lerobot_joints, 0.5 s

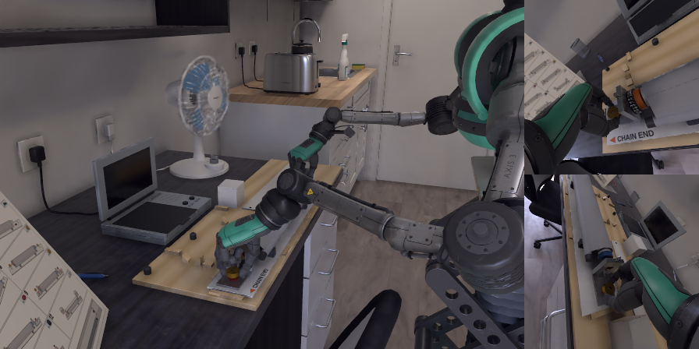R joints 25 45 -25 92 74 -59 -42, 509 -225 44, 4 6 -100, 59 81 8, 10, tips 13 30 124, 16 66 125, 6 45 63, -10 41 57, -21 41 52. L joints 13 48 -24 110 15 -64 51, 500 299 42, 7 4 -100, -97 -24 -8, 8, tips 15 -34 124, 15 -70 125, 6 -44 69, -10 -40 61, -21 -39 55. Torso joints 266. Base. Camera 183 1004 511, 33 -89 -33, -94 -35 0
{"right_j1.pos": 24.6, "right_j2.pos": 44.9, "right_j3.pos": -25.5, "right_j4.pos": 92.2, "right_j5.pos": 74.0, "right_j6.pos": -58.6, "right_j7.pos": -41.6, "right_grip.pos": 11, "right_thumb_x.pos": 13.4, "right_thumb_y.pos": 29.9, "right_thumb_z.pos": 123.9, "right_index_x.pos": 15.5, "right_index_y.pos": 66.1, "right_index_z.pos": 125.3, "right_middle_x.pos": 6.5, "right_middle_y.pos": 44.6, "right_middle_z.pos": 63.1, "right_ring_x.pos": -9.7, "right_ring_y.pos": 41.2, "right_ring_z.pos": 57.3, "right_little_x.pos": -21.5, "right_little_y.pos": 40.6, "right_little_z.pos": 51.9, "left_j1.pos": 12.5, "left_j2.pos": 48.5, "left_j3.pos": -24.5, "left_j4.pos": 109.9, "left_j5.pos": 14.7, "left_j6.pos": -64.4, "left_j7.pos": 51.4, "left_grip.pos": 8, "left_thumb_x.pos": 15.0, "left_thumb_y.pos": -34.0, "left_thumb_z.pos": 123.7, "left_index_x.pos": 15.5, "left_index_y.pos": -69.8, "left_index_z.pos": 125.3, "left_middle_x.pos": 6.2, "left_middle_y.pos": -43.8, "left_middle_z.pos": 68.5, "left_ring_x.pos": -9.6, "left_ring_y.pos": -40.1, "left_ring_z.pos": 60.7, "left_little_x.pos": -20.9, "left_little_y.pos": -39.2, "left_little_z.pos": 54.6, "t1.pos": 266.0, "forward.pos": 0.0, "left.pos": 0.0, "turn_left.pos": 0.0}

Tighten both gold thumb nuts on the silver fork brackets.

{"right_j1.pos": 10.5, "right_j2.pos": 33.6, "right_j3.pos": -17.7, "right_j4.pos": 109.4, "right_j5.pos": 19.3, "right_j6.pos": -60.9, "right_j7.pos": 20.2, "right_grip.pos": 0, "right_thumb_x.pos": 17.7, "right_thumb_y.pos": 44.8, "right_thumb_z.pos": 119.9, "right_index_x.pos": 17.1, "right_index_y.pos": 52.5, "right_index_z.pos": 121.4, "right_middle_x.pos": 6.5, "right_middle_y.pos": 44.7, "right_middle_z.pos": 62.8, "right_ring_x.pos": -10.6, "right_ring_y.pos": 42.9, "right_ring_z.pos": 55.7, "right_little_x.pos": -21.4, "right_little_y.pos": 41.5, "right_little_z.pos": 50.9, "left_j1.pos": 23.0, "left_j2.pos": 63.4, "left_j3.pos": -34.6, "left_j4.pos": 96.8, "left_j5.pos": 77.3, "left_j6.pos": -39.0, "left_j7.pos": -21.1, "left_grip.pos": 0, "left_thumb_x.pos": 17.0, "left_thumb_y.pos": -48.4, "left_thumb_z.pos": 119.8, "left_index_x.pos": 17.3, "left_index_y.pos": -56.5, "left_index_z.pos": 121.8, "left_middle_x.pos": 6.3, "left_middle_y.pos": -43.8, "left_middle_z.pos": 63.7, "left_ring_x.pos": -10.1, "left_ring_y.pos": -41.5, "left_ring_z.pos": 56.6, "left_little_x.pos": -21.2, "left_little_y.pos": -40.7, "left_little_z.pos": 51.3, "t1.pos": 266.2, "forward.pos": 0.1, "left.pos": -0.1, "turn_left.pos": 0.0}
